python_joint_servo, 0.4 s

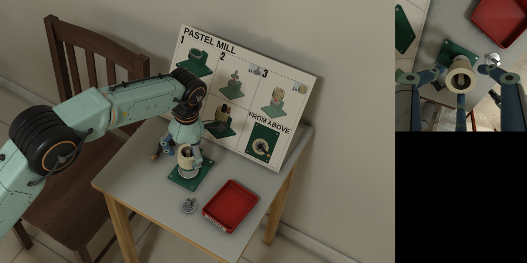R joints 1 39 62 -1 68 165, 608 -8 109, 0 -1 -100, -97 -25 0, 72, tips 0 -44 147, 38 22 147, -38 22 147. Torso joints 155. Base. Camera 136 -567 1128, 42 46 -79, 74 -67 0
arm.servo_j([0.009, 0.675, 1.079, -0.009, 1.193, 2.883])
arm.gripper.move(0.072)
arm.move_thumb(0.000, -0.044, 0.147)
arm.move_index(0.038, 0.022, 0.147)
arm.move_middle(-0.038, 0.022, 0.147)
torso.move(0.155)
base.move(0.000, 0.000, 0.000)

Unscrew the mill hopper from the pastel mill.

arm.servo_j([0.008, 0.676, 1.089, -0.011, 1.179, 2.880])
arm.gripper.move(0.063)
arm.move_thumb(0.000, -0.039, 0.147)
arm.move_index(0.033, 0.020, 0.147)
arm.move_middle(-0.034, 0.020, 0.147)
